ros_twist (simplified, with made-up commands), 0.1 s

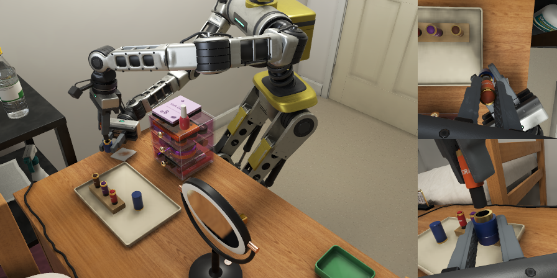R 601 196 90, 52 86 0, 86 -52 0, 25. L 601 195 161, 18 4 -98, 23 -97 0, 17. Base. Camera 576 1144 794, -23 -76 -60, -95 30 -1

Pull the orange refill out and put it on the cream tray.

right_twist: {linear: {x: 0.000, y: 0.000, z: 0.000}, angular: {x: 0.00, y: 0.00, z: 0.00}}
right_gripper: {position: 0.000}
left_twist: {linear: {x: -0.001, y: -0.002, z: 0.005}, angular: {x: 0.00, y: 0.00, z: 0.00}}
left_gripper: {position: 0.000}
cmd_vel: {linear: {x: 0.000, y: 0.000}, angular: {z: 0.00}}
